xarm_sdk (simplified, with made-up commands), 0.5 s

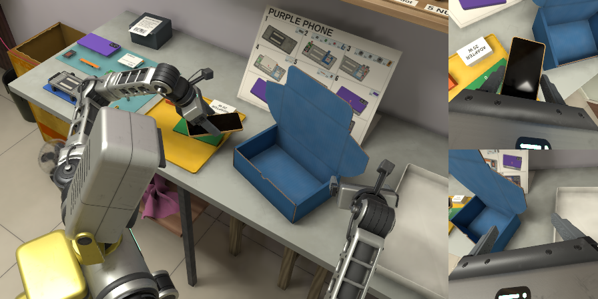R 614 -159 167, 55 62 -56, 75 -66 0, 110. L 445 244 112, 54 -17 -82, -30 -95 0, 73. Base. Camera 25 -558 973, 34 59 -73, 87 -49 1
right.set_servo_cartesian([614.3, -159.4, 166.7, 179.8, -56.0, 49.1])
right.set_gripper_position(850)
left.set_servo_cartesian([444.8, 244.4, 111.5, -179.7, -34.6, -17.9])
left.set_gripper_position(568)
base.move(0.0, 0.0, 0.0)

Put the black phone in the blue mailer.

right.set_servo_cartesian([614.1, -159.3, 167.0, 179.8, -56.0, 49.1])
left.set_servo_cartesian([486.1, 173.6, 117.7, -179.8, -34.8, -39.3])
left.set_gripper_position(499)
